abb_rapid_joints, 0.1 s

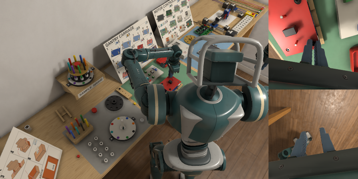R joints 101 73 -104 77 -86 87 -159, 457 -520 974, 0 1 -100, -30 -95 -1, 30. L joints 91 20 -102 92 90 -79 -5, 463 50 912, 1 1 -100, 97 24 1, 7. Torso joints 403. Base. Camera -473 318 1946, 62 -2 -78, -3 -100 0
T_ROB_R: MoveAbsJ [101.1,73.2,-104.1,77.0,-85.6,87.4,-159.0], vmax, fine, tool0;
T_ROB_R: g_MoveTo 30.4;
T_ROB_L: MoveAbsJ [91.3,20.4,-102.1,91.8,90.1,-78.7,-4.8], vmax, fine, tool0;
T_ROB_L: g_MoveTo 6.8;
Set_torso [403.2];
Set_base [0.0,0.0,0.0];

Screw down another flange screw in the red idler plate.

T_ROB_R: MoveAbsJ [101.4,73.2,-104.0,77.0,-85.6,87.7,-159.1], vmax, fine, tool0;
T_ROB_L: MoveAbsJ [91.3,20.6,-101.7,92.2,90.1,-78.8,-33.6], vmax, fine, tool0;
T_ROB_L: g_MoveTo 0.0;
Set_torso [401.4];
Set_base [-0.1,-0.2,0.0];
